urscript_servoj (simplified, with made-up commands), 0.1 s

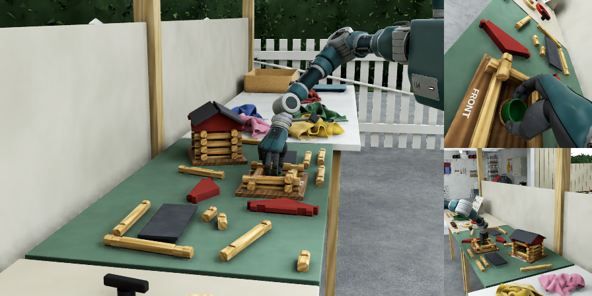R joints 85 80 -121 109 105 -24 -46, 421 -284 44, 3 -3 -100, 57 82 -1, 41, tips 15 17 124, 24 71 125, 7 75 125, -10 43 56, -22 42 51. Torso joints 739. Base. Camera 811 1352 524, -13 -96 -23, -99 14 -1
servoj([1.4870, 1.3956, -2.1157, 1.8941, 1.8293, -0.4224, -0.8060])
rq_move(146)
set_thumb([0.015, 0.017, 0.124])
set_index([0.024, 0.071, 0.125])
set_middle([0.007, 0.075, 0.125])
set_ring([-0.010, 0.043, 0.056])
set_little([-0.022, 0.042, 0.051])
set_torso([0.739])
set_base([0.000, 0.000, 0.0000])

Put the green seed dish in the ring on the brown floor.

servoj([1.4713, 1.3878, -2.1170, 1.8841, 1.8389, -0.4073, -0.8202])
rq_move(186)
set_thumb([0.016, 0.038, 0.120])
set_index([0.023, 0.062, 0.123])
set_middle([0.006, 0.063, 0.122])
set_ring([-0.011, 0.043, 0.055])
set_little([-0.021, 0.041, 0.051])
